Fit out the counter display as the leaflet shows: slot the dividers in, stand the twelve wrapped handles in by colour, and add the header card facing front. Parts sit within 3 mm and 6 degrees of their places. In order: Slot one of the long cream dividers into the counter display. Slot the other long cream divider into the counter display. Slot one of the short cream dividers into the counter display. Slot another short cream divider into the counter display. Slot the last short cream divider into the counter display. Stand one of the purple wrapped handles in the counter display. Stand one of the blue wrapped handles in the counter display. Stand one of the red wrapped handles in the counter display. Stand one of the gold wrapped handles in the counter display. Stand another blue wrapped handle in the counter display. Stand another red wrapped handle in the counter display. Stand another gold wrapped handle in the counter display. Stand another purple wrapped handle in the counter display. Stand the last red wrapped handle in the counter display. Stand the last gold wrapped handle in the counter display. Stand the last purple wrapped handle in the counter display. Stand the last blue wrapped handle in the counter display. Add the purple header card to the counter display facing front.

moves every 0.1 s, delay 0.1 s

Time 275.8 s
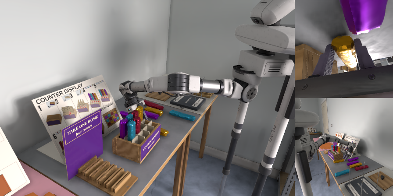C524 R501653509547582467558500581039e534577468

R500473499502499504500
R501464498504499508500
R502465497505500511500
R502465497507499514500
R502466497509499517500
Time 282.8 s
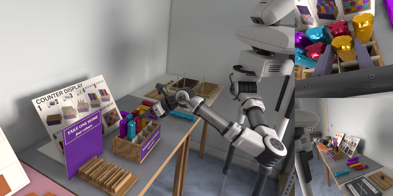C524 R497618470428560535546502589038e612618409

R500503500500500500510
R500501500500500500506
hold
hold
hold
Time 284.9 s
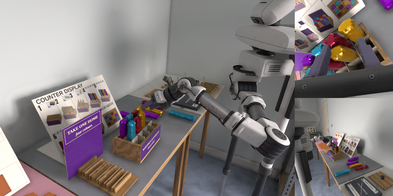C524 R501611477432565534569540560051e609606406

R502502514486514504500
R502502515486514505500
R502502516486514505500
R501503517486514505500
R501502516486514504500
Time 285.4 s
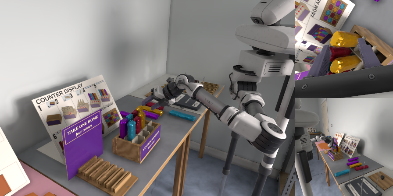C524 R502612485435568534576558530051e604600406

R501503516486514504500
R502503515486514504500
R501504515486514505500
R500505514487515505500
R500507514487515505500
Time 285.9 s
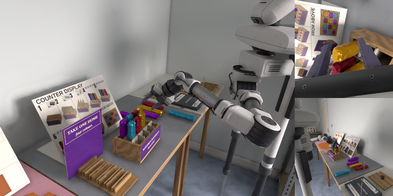C524 R503614492437570533574568496051e598594407

R499507513488515504500
R499507512488516504500
R499508511488516504500
R499509511488516505500
R498509512488516505500
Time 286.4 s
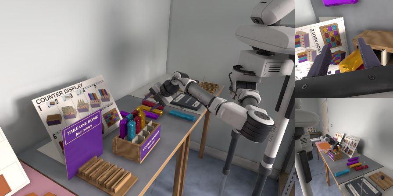C524 R502618498441573535562569462051e593591408

R498509512488516504500
R499508512488516504500
R499508511488515504500
R499509511488516504500
R498509511488516504500
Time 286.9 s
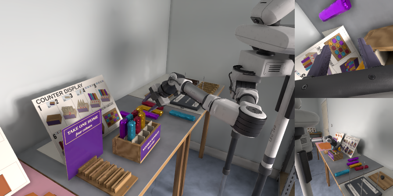C524 R502622504445576535542562434051e587587410

R498509511488516505500
R499508511488516505500
R499508511488516504500
R499509511488516504500
R498509511488516504500
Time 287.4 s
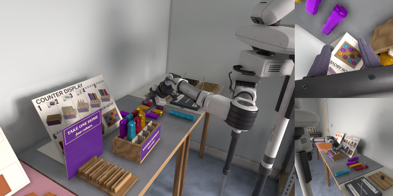C524 R501627510448579534516548414051e580583414

R498509511488516505500
R498509511488515505500
R499509511488515505500
R499509510488516504500
R498508510488516504500
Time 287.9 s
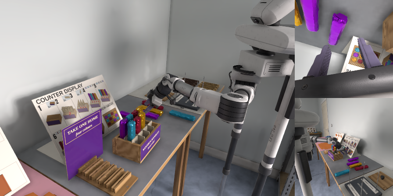C524 R500631515451581531487529405051e573579418

R498508510488516504500
R498508511488516504500
R498509511488516504500
R498509511488516505500e486494511
R499508511489515504500e487495510
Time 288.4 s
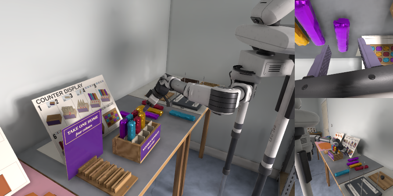C524 R499636521452584528459507409051e566574424

R499505506493509503500e492497507
R499501502497504501500e497498503
R500500500
hold
hold
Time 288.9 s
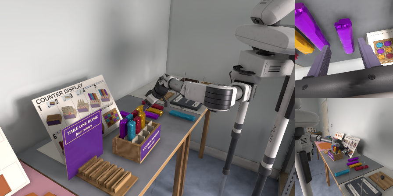C524 R499637522453584526451500413051e564573425

R495509501503500505500
R490518503506501511500
R488523504508502513500
R489520504507502513500
R493513503505501508500
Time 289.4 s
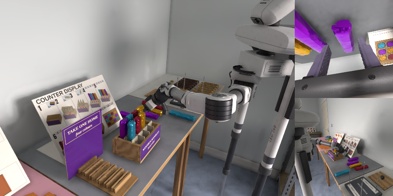C524 R495645524441573534450500414051e566586422

R498505502502501504500
hold
hold
hold
R498507500
R497515501500500499500
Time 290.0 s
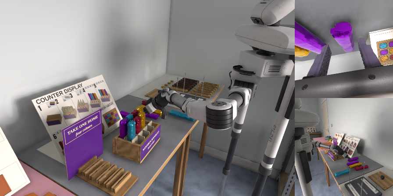C524 R494646524439570536449500414051e566590421

R496519502
R496518502
R498511501
hold
hold
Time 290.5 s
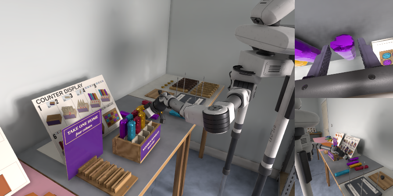C524 R492653525440571536449500414051e565594422

R500500500500500500496
hold
hold
hold
R500500500500500500496
hold
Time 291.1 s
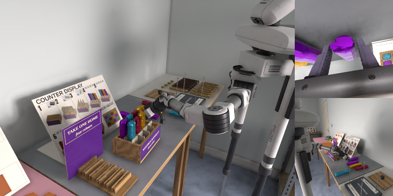C524 R492653525440571536449501414043e565594422

R500500500500500500496
hold
R500500500500500500496
hold
R500500500500500500496
hold
R500500500500500500506
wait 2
R501485500501499500500
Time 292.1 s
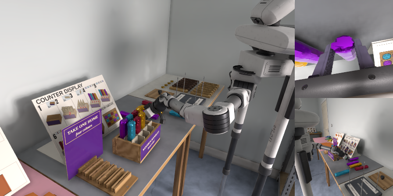C524 R492653525440571536449500414038e565594422

R503469499503497499500
R506458497506494498500
R510457495509491497500
R512456494512488496500e518492488
R514455494514486495500e517496490
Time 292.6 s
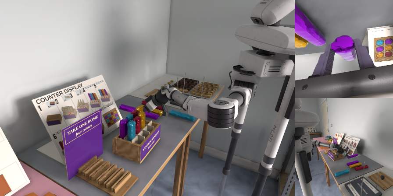C524 R495637523438570537458510410038e570586419

R514454494514486495500
R514454493514486495500
R514456493514486495500
R514456494515486495500
R513460493515486495500
